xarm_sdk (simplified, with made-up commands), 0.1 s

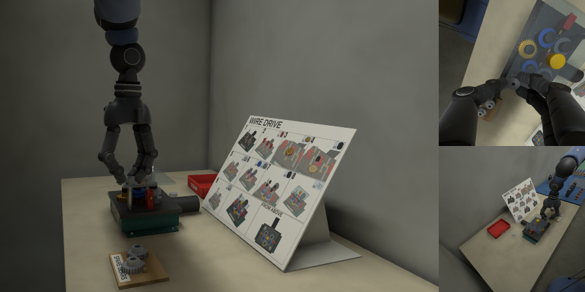R 518 -201 135, 0 0 -100, 94 35 -1, 15, tips 0 -19 176, 15 19 178, -15 18 178. Camera 341 -1029 323, 44 89 -14, 90 -44 3
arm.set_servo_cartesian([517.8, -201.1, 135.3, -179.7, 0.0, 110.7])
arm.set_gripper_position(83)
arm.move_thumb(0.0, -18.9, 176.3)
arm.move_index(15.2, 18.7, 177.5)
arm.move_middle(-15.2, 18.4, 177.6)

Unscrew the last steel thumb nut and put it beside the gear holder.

arm.set_servo_cartesian([518.3, -201.4, 136.0, -179.7, 0.0, 130.7])
arm.set_gripper_position(0)
arm.move_thumb(0.0, -11.1, 173.2)
arm.move_index(15.2, 13.7, 175.4)
arm.move_middle(-15.2, 12.1, 175.8)
